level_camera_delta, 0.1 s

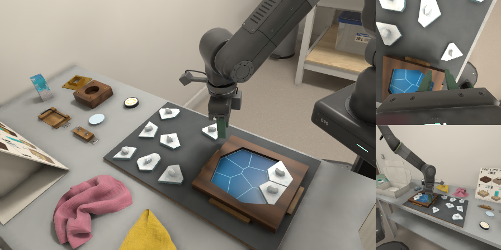R 41 512 544, 1 100 -1, 25 0 97, 32. Base. Camera 1386, -7 67 74, 100 10 0

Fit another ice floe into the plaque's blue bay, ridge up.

R479505538501498501500 B500500500
